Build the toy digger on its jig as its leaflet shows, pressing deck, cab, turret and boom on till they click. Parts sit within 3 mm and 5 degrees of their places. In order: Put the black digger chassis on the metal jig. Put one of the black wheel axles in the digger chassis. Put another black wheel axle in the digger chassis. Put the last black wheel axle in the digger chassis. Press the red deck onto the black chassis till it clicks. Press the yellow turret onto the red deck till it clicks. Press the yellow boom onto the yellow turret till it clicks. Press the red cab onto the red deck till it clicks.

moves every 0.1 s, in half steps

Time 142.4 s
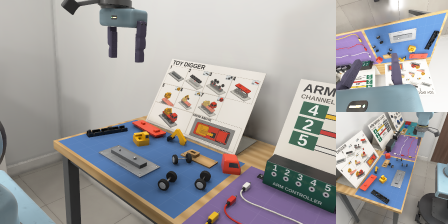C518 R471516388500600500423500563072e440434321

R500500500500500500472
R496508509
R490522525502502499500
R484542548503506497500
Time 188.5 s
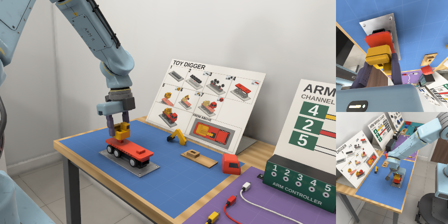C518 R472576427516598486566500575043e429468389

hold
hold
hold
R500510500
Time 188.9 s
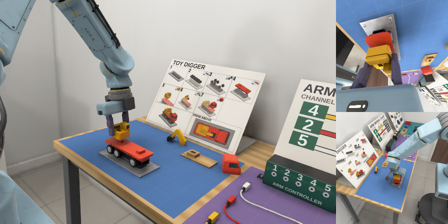C518 R472576427516598486566500575043e429468389

R499520498499500498500
R501522498
R500518500
R500516500
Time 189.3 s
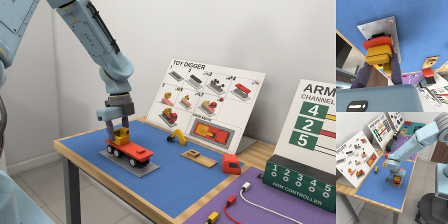C518 R472580427516598486566500575043e429471391

R500516500
R500512500
hold
R500506500
R500502500
R500498500
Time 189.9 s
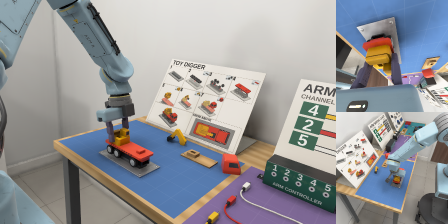C518 R472581427516598486566500575043e429471392

R500494500
hold
hold
hold
R500502500
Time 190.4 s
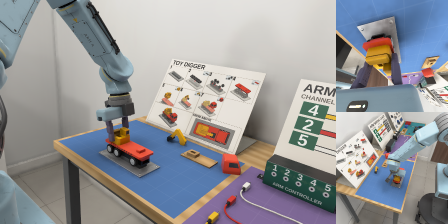C518 R472580427516598486566500575043e429471391

R500506500
R500506500
R500502500500500500515
R500502500500500500508
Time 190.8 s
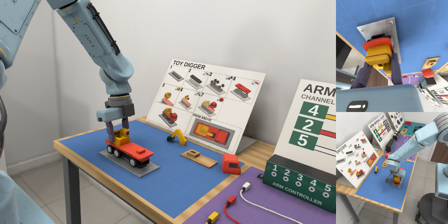C518 R472581427516598486566500575043e429471392

hold
hold
hold
R502500501
R503498503
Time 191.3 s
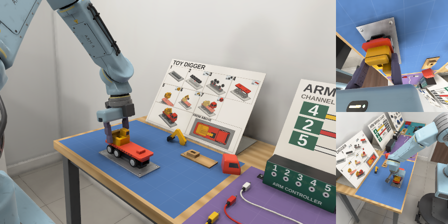C518 R472581427516598486566500575051e430471392

R500482506
R495464505
R493452504
R498448507502498499500
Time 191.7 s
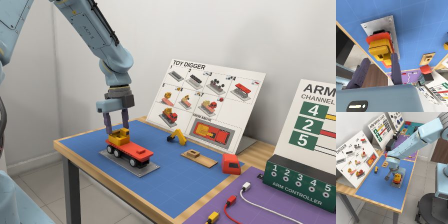C518 R471574428516598486566500575051e428468389

R523450516505496505500
R555458526509496510500
R580486534511494516500
R590510541514490519473
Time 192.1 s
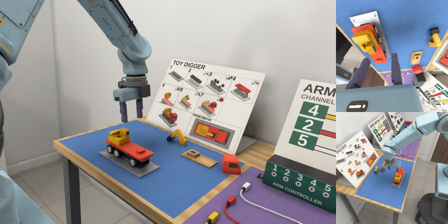C518 R483567435508599494562500578051e439465387

R595524542515490519500
R594528540515492519500
R592530541514490519500
R594532540514490521500
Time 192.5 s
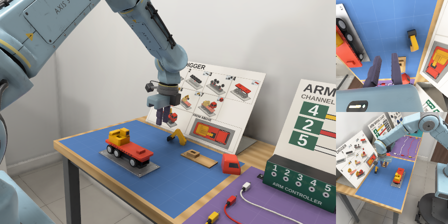C518 R504572444494600504556500583024e461474390

R587530538514492519500
R580528536513492517500
R562522529510494514500
R542514517507496509500
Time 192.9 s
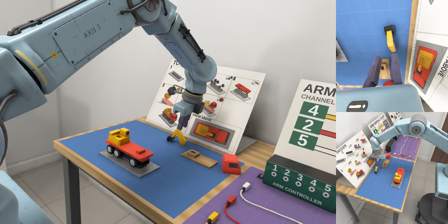C518 R519577451482598511552500585024e480487391

R519506509
hold
hold
hold
R498500501
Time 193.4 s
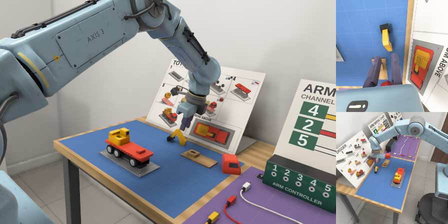C518 R521578452481598512552500585024e483490392

R496502501
R493522504
R491542505500502500500
R490544503
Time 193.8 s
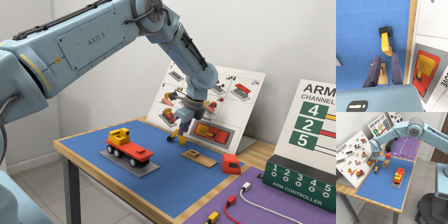C518 R519584452481598512553500585024e483492393

R492528500
R496514499
R498506501
hold
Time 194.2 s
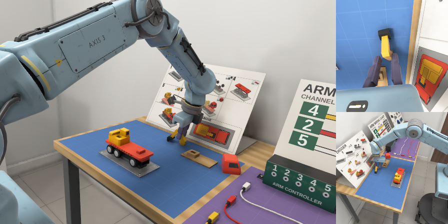C518 R518586452482598512553500585024e483494394

R500500500500500500476
hold
hold
hold
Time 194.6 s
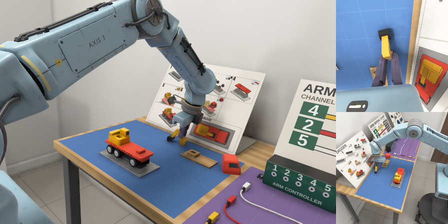C518 R518586452482598512553500585011e483494394

hold
hold
R500496500
R500478500
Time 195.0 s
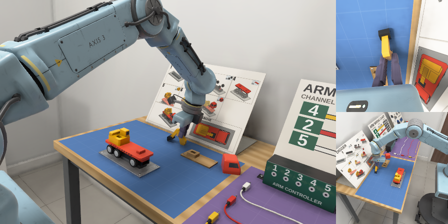C518 R518586452482598512553500585011e483494394

R500460500
R500454500
R501458502
R500476500
